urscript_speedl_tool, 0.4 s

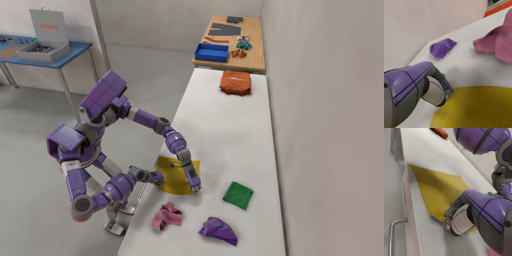R -190 1143 799, 2 100 2, 82 -3 57, 0, tips 14 45 121, 22 54 124, 4 53 123, -13 52 122. L 23 1143 757, 4 100 -5, -56 6 83, 0, tips 15 -51 118, 21 -56 124, 4 -53 123, -13 -54 121. Base. Camera 1956, 1 66 75, 100 -2 0

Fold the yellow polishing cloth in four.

speedl(in_tool([-0.001, 0.002, -0.004, -0.01, 0.00, 0.00]), a=5) # right
rq_move(255) # right
set_thumb([0.000, 0.003, -0.002]) # right
set_index([-0.002, -0.007, -0.001]) # right
set_middle([-0.001, -0.006, -0.001]) # right
set_ring([0.000, -0.003, 0.000]) # right
speedl(in_tool([0.001, -0.003, -0.006, 0.01, 0.00, 0.00]), a=5) # left
rq_move(254) # left
set_thumb([-0.005, 0.023, 0.020]) # left
set_index([0.002, -0.009, 0.011]) # left
set_middle([-0.001, 0.004, 0.007]) # left
set_ring([0.000, 0.014, 0.000]) # left
set_base([0.000, 0.000, 0.000])
